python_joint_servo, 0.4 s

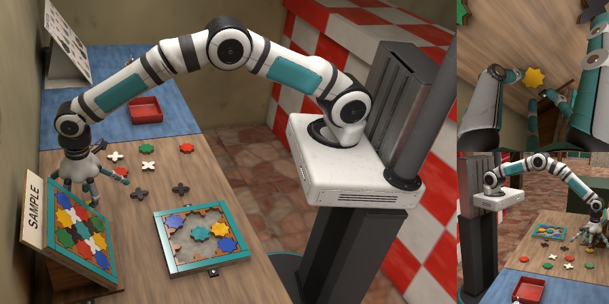R joints -6 60 65 0 55 -92, 737 74 53, 0 0 -100, -15 99 0, 54, tips 0 -35 147, 112 -36 130, 20 28 147, -21 28 147, -113 -37 129. Torso joints 718. Base. Camera 463 877 814, -11 -80 -58, -99 6 10
arm.servo_j([-0.110, 1.051, 1.133, -0.005, 0.958, -1.612])
arm.gripper.move(0.054)
arm.move_thumb(0.000, -0.035, 0.147)
arm.move_index(0.112, -0.036, 0.130)
arm.move_middle(0.020, 0.028, 0.147)
arm.move_ring(-0.021, 0.028, 0.147)
arm.move_little(-0.113, -0.037, 0.129)
torso.move(0.718)
base.move(0.000, 0.000, 0.000)

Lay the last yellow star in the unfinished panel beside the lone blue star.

arm.servo_j([-0.109, 1.062, 1.136, 0.001, 0.941, -1.617])
arm.gripper.move(0.053)
arm.move_index(0.112, -0.036, 0.129)
arm.move_little(-0.112, -0.036, 0.129)
